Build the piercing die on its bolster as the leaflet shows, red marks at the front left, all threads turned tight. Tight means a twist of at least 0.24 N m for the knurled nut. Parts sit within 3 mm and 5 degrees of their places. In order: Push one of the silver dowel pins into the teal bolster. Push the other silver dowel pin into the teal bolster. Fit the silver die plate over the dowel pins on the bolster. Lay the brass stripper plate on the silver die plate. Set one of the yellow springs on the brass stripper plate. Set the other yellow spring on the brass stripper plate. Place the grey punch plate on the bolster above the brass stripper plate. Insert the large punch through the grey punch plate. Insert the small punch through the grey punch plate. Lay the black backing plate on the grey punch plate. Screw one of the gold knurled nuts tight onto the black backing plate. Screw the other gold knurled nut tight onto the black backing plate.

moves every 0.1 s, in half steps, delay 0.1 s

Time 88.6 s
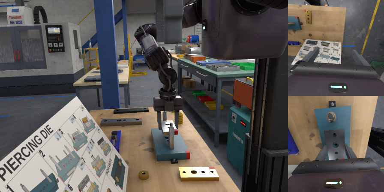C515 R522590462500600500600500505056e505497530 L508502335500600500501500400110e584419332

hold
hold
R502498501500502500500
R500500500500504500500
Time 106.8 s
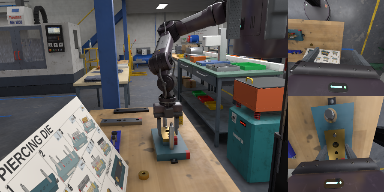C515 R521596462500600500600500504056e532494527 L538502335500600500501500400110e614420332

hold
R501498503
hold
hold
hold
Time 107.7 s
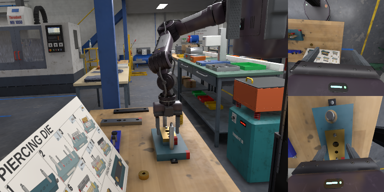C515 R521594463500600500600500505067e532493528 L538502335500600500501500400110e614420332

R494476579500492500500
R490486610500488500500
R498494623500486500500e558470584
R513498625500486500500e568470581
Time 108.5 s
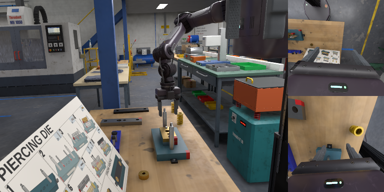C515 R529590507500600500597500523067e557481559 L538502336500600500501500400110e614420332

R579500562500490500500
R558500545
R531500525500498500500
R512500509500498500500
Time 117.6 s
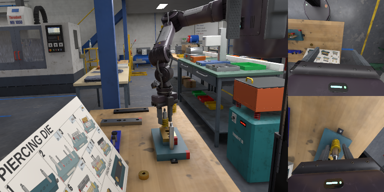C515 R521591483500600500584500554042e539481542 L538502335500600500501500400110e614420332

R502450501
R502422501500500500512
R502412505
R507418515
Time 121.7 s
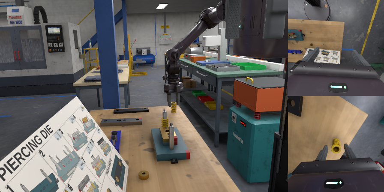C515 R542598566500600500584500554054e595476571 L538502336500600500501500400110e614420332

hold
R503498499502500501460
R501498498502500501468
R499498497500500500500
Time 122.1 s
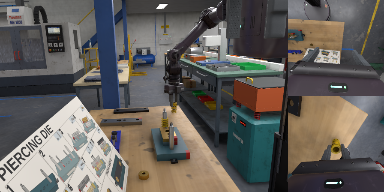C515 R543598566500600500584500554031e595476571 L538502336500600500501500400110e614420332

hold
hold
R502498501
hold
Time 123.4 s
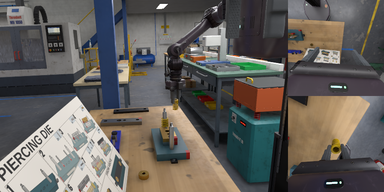C515 R544589553500600500584500554030e600475571 L538501336500600500501500400110e614420332

R514468373
R510468373
R505466374
R499466373
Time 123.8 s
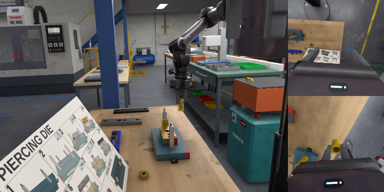C515 R546582525500600500584500554030e591475571 L538502336500600500501500400110e614420332

R493468373e359506459
R484466374
R476466377
R470466377e366492398
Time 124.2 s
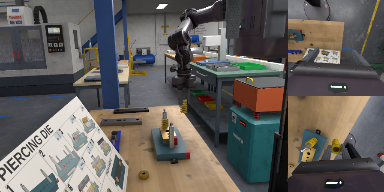C515 R545576500500600500584500554030e561477562 L538502336500600500501500400110e614420332

R465466378e378470387
R459466382e399452378 Le498498499
R454466384e424456379
R452468385e443454380
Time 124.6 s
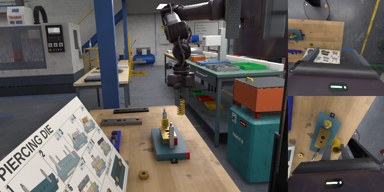C515 R535567469500600501584500554030e534471537 L538502335500600500501500400110e614420332

R452470390e459464388
R459484410e475488409
R472498434
R486504465
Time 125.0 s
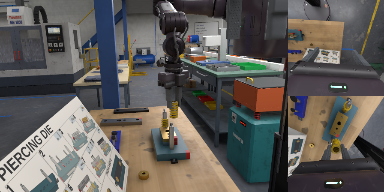C515 R525562445500600501584499554030e525465513 L538502335500600500501500400110e614420332

R497504492
R500502504
hold
hold
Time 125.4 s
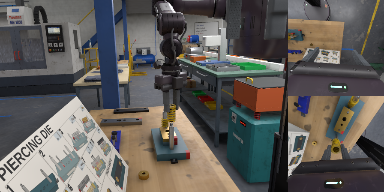C515 R522563440500600500584500554030e524466508 L538502335500600500501500400110e614420332

hold
hold
hold
R504498506
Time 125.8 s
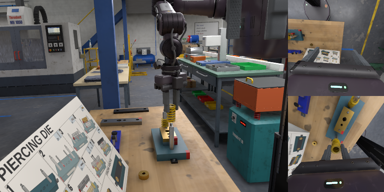C515 R522563440500600500584500554030e524466508 L538502335500600500501500400110e614420332

hold
hold
hold
hold
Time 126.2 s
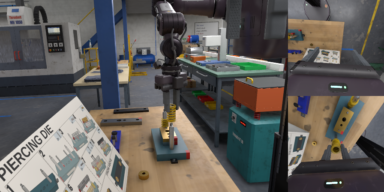C515 R523563441500600500584500554030e524466509 L538502335500600500501500400110e614420332

hold
hold
hold
R503502503
R502506501
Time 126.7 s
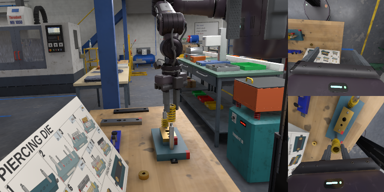C515 R523563441500600500584500554030e524466509 L538502335500600500501500400110e614420332

R502512501
R502518501
R502524501
R502530501
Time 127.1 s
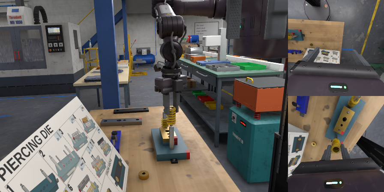C515 R523566441500600500584500554030e523467508 L538502335500600500501500400110e614420332

R503542503
R503554503
R501560503
R501560503e499530485
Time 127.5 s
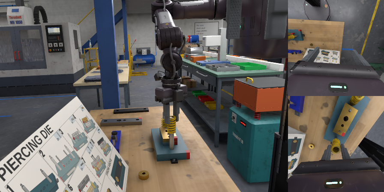C515 R523574441500600500584500554030e523473506 L538502335500600500501500400110e614420332

R502558501
R504552501
R503534503
R501514503
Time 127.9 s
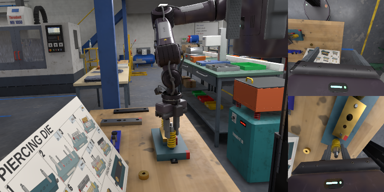C515 R523589441500600500584500554030e523481503 L538502335500600500501500400110e614419332

R501504503
hold
hold
hold
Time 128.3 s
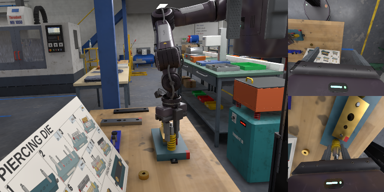C515 R522591440500600500584500554030e523482503 L538502335500600500501500400110e614419332

R503500503500500500512
hold
hold
hold
hold
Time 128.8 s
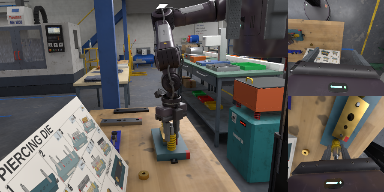C515 R522591440500600500584500554030e523482503 L538502335500600500501500400110e614419332

hold
R502498501
hold
hold
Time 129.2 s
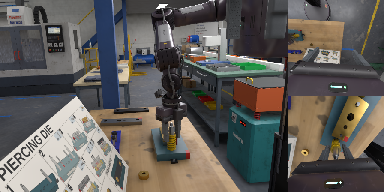C515 R523591440500600500584500554042e523482503 L538502335500600500501500400110e614419332

hold
R501492503
R501478503
R500448504
R498420506
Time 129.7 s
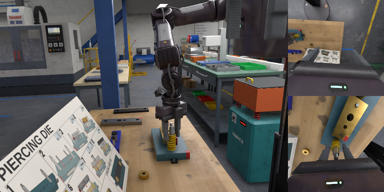C515 R522589441500600500584500554042e523481503 L538502335500600500501500400110e614419332

R487398517e502436529 Le494500500
R475388531e508428541
R457398550e515436555
R443414566e522436555
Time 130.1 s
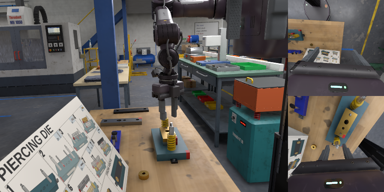C515 R519568444500600500584500554042e524468511 L538502335500600500501500400110e614420332

R429438580e526438550
R420460587e525458546
R414474591e521480540
R417482588
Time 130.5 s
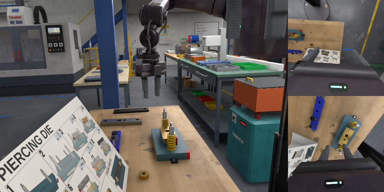C515 R504554460500600500584500554042e530455524 L538502335500600500501500400110e614420332

R434494571
R454504553
R478508530
R496506511
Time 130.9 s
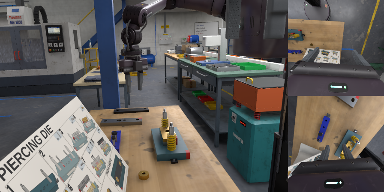C515 R488552476500600500584500554042e532455529 L538502335500600500501500400110e614420332

R502502501
hold
R502500501
hold
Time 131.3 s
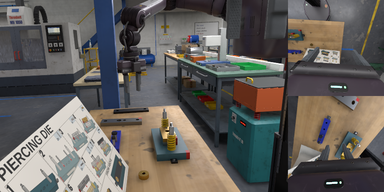C515 R487553477500600500584500554042e532455529 L538502335500600500501500400110e614420332

hold
R502506501e498506495 L503506503e493506502
R504518501e498518495 L504518501e493518502
R503530503e498532495 L504530501e494530500
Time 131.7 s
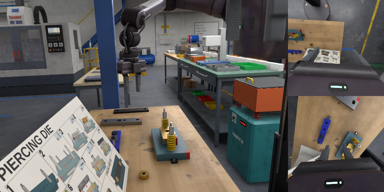C515 R487555477500600500584500554042e532456529 L538503335500600500501500400110e614420332

R501542503e497542497 L502540501e493538497
R502552501e496548494 L501550503e491544495
R503546503e497546497 L503546503e493542497
R503538503e499542497 L503538503e494538500
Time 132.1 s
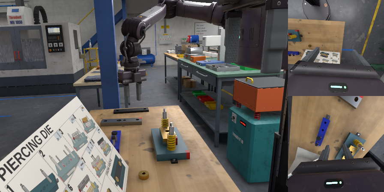C515 R487565477500600500584500554042e532464529 L538513335500600500501500400110e614429331

R503536503e497540497 L503536503e494538500
R504538501e498542495 L506536502e494538500
R502536501e498540495 L504536501e494538500
R501536503e498540495 L501536503e493538502
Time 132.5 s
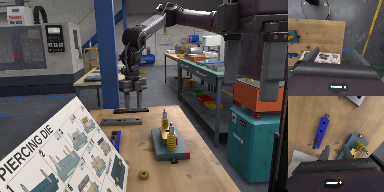C515 R487574477500600500584500554042e532473529 L538522335500600500501500400110e614438331

R501540503e497544497 L501542503e494540500
R503542503e497544497 L504540501e494540500
R504538501e497540497 L504536501e494538500
R504534501e497540497 L503534503e494536500
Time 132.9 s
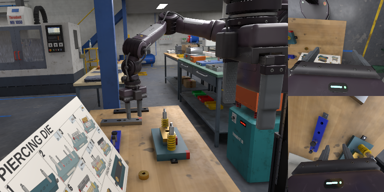C515 R487583477500600500584500554042e532482529 L538531335500600500501500400110e614447331

R501530503e499536497 L503530503e495534502
R501520503e500528496 L504518501e495526507
L502504501
hold
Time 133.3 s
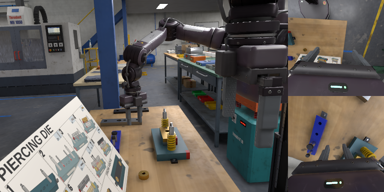C515 R487588477500600500584500554042e532490529 L538537335500600500501500400110e614454332

hold
hold
hold
R500502506500498500534
R498502516500494500500
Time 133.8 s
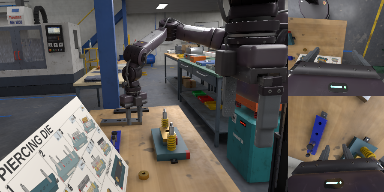C515 R487588477500600500584500554042e532490529 L538537335500600500501500400110e614455332

R488508543500482500500
R479514567500470500500
R470518589500454500500
R464522606500440500500e514520531
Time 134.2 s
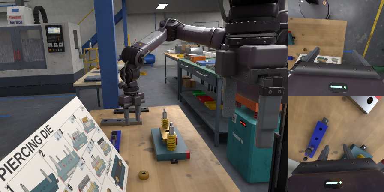C515 R484590486500600500576499565054e534490532 L538537335500600500501500400110e614455332

R464522611500434500500e513532533
R465524609500434500500e510532525
R463522608499436502500e502526511
R465522602499440502500e500528506
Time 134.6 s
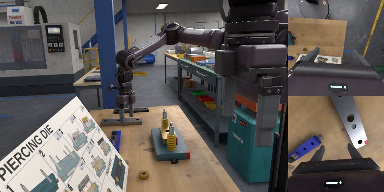C515 R476595510501600500538500593076e537495539 L538537335500600500501500400110e614455332

R473516582500454500500e494526498
R482512558500472500500e492520493
R490504531501486503500e494516493
R500500511502494501500e498512499
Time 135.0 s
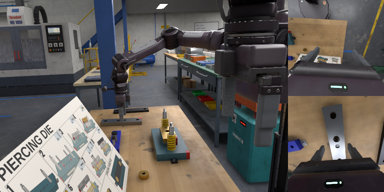C515 R469599528501600499504501600076e537500540 L538537336500600500501500400110e614455332

R502498501
hold
hold
hold
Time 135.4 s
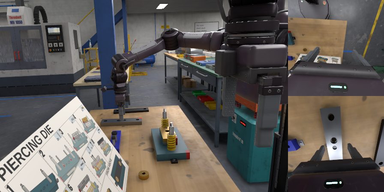C515 R469600529500600500501500600076e537502540 L538537335500600500501500400110e614455332

hold
L504500501
R504500500
hold
R503498499
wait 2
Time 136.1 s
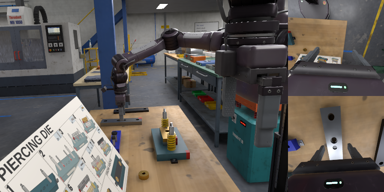C515 R469600529500600500501500600076e537502540 L538537336500600500501500400110e614455332

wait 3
R500504496
R495512492499498502500
R494526493
R498538499500500500460
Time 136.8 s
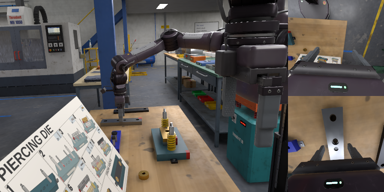C515 R468602528500600500500500600076e536502539 L538537336500600500501500400110e614455332

R502530501500500500460
R502512501500500500460
R504502500
R504500500
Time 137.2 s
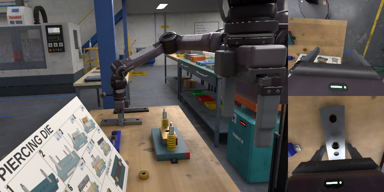C515 R467607528500600500500500600071e535506538 L538537336500600500501500400110e614455332

R502498501500500500460
R502498501500500500490
R502498501500500500490
R502498501500500500490
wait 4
R502492501
R503482497
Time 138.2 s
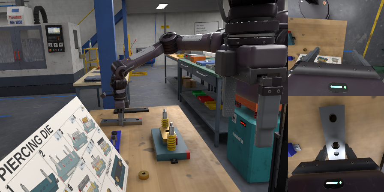C515 R467607528500600500501500600056e535506537 L538537336500600500501500400110e614455332

R506462483500508500500
R511440466499516502500
R519430439499526502500
R529424419500534500500
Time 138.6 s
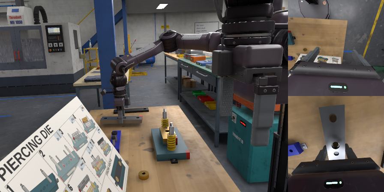C515 R468603525500600500507500600056e536503539 L537537336500600500501500400110e615455332

R530432409500538500500
R529444408499540502500e489484483
R532452410500542500500e489474479
R535448415500544500500e487462472
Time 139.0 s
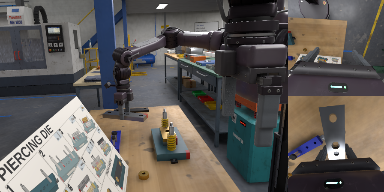C515 R475590504500600500540500591056e537499540 L538537336500600500501500400110e615455332

R545448421500546500500e493462478
R553446422499548502500e497458480
R562446427498548499500e501454481
R565448435498546499500e501458481
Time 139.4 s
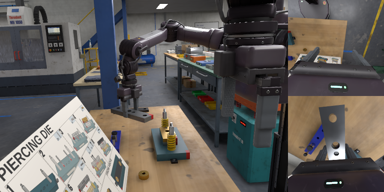C515 R485581486500600500571500570056e536491536 L538537336500600500501500400110e615455332

R570450441500546500500e505456482
R574450447500544500500e508454484
R579452451498542499500e511458487
R584454453498542499500e513458488
